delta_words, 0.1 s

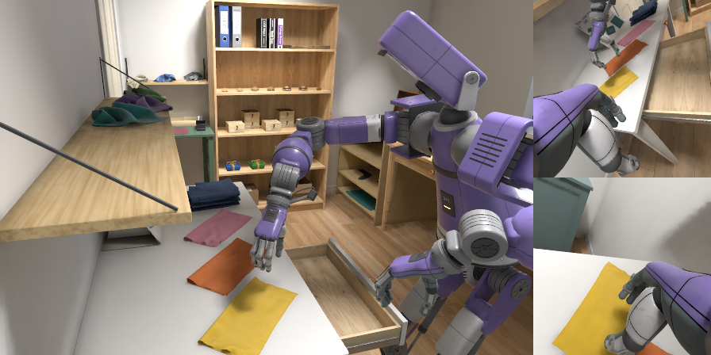R 25 538 869, 1 100 0, -44 0 -90, 58, tips 15 10 124, 21 83 125, 4 83 125, -13 84 122. L 294 497 647, 0 100 0, 83 0 -56, 55, tips 15 -12 125, 21 -82 125, 4 -82 125, -13 -82 122. Base. Camera 1460, 1 33 94, 100 -2 0

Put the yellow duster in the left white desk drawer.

R left 16 down 17 near 23 tipaway 0t500500500i500500500m500500500r500500500 L right 0 tipaway 0 close 1t500500500i500501500m500500500r500501500 B500500500
